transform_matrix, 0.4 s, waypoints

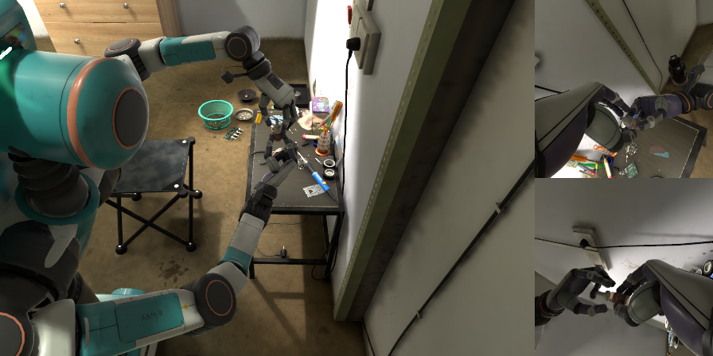R 496 422 620, -23 76 61, 97 26 5, 14, tips 15 33 121, 24 62 122, 6 62 122, -8 29 64, -17 31 57. L 493 429 659, 1 -1 -100, -88 47 -1, 33, tips 15 -24 122, 24 -71 123, 7 -72 123, -9 -31 78, -18 -33 70. Camera 486 -317 1223, -2 70 -72, 100 2 0
right matrix: 0.117 0.966 -0.232 0.496 -0.601 0.255 0.758 0.422 0.791 0.051 0.610 0.620; gripper: 0.014; thumb: 0.015 0.033 0.121; index: 0.024 0.062 0.122; middle: 0.006 0.062 0.122; ring: -0.008 0.029 0.064; little: -0.017 0.031 0.057
left matrix: -0.474 -0.880 0.007 0.493 -0.880 0.474 -0.009 0.429 0.004 -0.011 -1.000 0.659; gripper: 0.033; thumb: 0.015 -0.024 0.122; index: 0.024 -0.071 0.123; middle: 0.007 -0.072 0.123; ring: -0.009 -0.031 0.078; little: -0.018 -0.033 0.070

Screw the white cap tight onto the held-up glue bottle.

right matrix: 0.132 0.966 -0.222 0.495 -0.611 0.256 0.749 0.422 0.780 0.037 0.624 0.622; gripper: 0.000; thumb: 0.016 0.041 0.119; index: 0.023 0.059 0.122; middle: 0.006 0.057 0.120; ring: -0.009 0.029 0.062; little: -0.016 0.031 0.057
left matrix: -0.424 -0.906 0.000 0.492 -0.906 0.424 0.003 0.427 -0.003 0.001 -1.000 0.660; middle: 0.007 -0.071 0.123; ring: -0.008 -0.031 0.078
